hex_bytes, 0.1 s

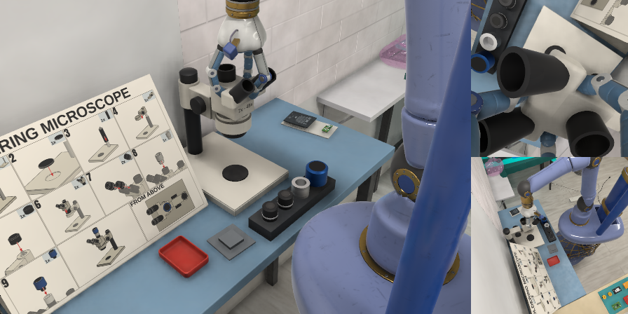R 2 431 821, -3 100 1, -72 -2 69, 53, tips 0 -29 144, 34 17 146, -33 17 146. Base. Camera 678, -1 59 81, 100 2 0

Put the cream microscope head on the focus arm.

800800800800800800BB78007F180280180B80D800800800800800800
